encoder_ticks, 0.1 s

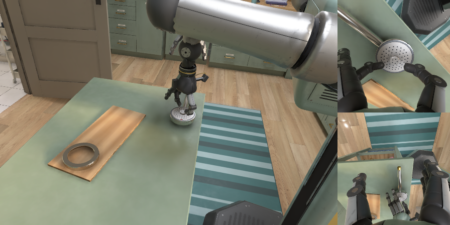R joints 128 43 -133 107 -68 21 -43, 516 -291 976, -1 0 -100, -98 -19 1, 126, tips 0 -75 145, 23 74 147, 0 74 147, -23 74 147. L joints 98 3 -110 99 -70 5 143, 443 -34 854, 0 2 -100, -74 68 1, 40, tips 0 30 129, 23 -96 135, 0 -27 131, -23 -94 136. Torso joints 702. Base. Camera 243 717 1364, 27 -78 -56, -93 -36 6
3503,2542,538,3270,1269,2287,1556,126,0,-75,145,23,74,147,0,74,147,-23,74,147,3166,2088,796,3180,1246,2100,3673,40,0,30,129,23,-96,135,0,-27,131,-23,-94,136,702,0,0,2048

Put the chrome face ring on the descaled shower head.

3503,2542,537,3270,1270,2286,1556,126,0,-75,145,23,74,147,0,74,147,-23,74,147,3195,2088,793,3192,1252,2125,3683,38,0,29,129,23,-102,130,0,-27,131,-23,-102,130,702,0,0,2048
